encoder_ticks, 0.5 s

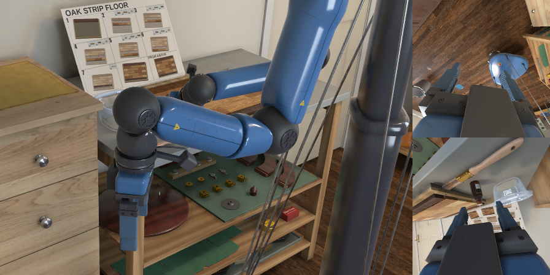R joints -23 -15 97 -52 -80 -80, 397 -269 905, 39 -68 -63, 90 42 10, 66. L joints 39 7 108 0 -115 -39, 381 457 1009, 0 0 -100, 0 -100 0, 94. Torso joints 821. Base. Camera 232 1308 1626, 4 -89 -45, -99 -7 7
1785,1877,3152,1457,1138,1133,66,2489,2130,3277,2048,737,1607,94,821,0,0,2048

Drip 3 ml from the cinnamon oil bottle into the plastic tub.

1812,1852,3061,1343,1273,1119,66,2489,2130,3277,2048,737,1607,94,821,0,0,2048
